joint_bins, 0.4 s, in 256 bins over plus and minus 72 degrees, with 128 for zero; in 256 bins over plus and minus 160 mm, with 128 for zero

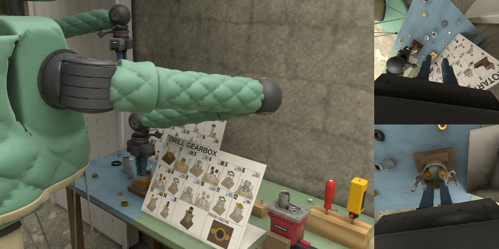R joints 82 31 -113 126 67 -73 102, 506 -21 100, 0 0 -100, -4 -100 0, 15. L joints 92 50 -76 123 -81 103 1, 626 177 477, 0 0 -100, 96 28 0, 25. Torso joints 745. Base. Camera -545 -955 762, 78 53 -32, 57 -82 1

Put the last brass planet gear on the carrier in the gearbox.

128 128 128 128 128 128 128 57 128 128 128 128 128 128 128 57 128 128 128 128
